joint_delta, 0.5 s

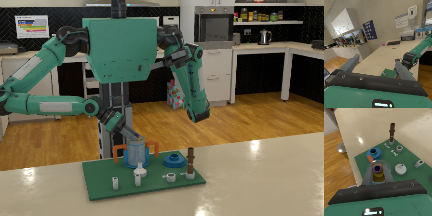R joints 41 50 -68 121 -128 37 4, 506 -67 1006, 37 71 -60, 89 -46 0, 30. L joints 21 15 -10 139 -122 68 -34, 488 58 1298, 52 -85 -7, -78 -45 -43, 110. Torso joints 787. Base. Camera 1792 -449 1515, -90 34 -28, 36 93 0

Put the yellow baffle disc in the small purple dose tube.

R500500500500501500500515 B500500500
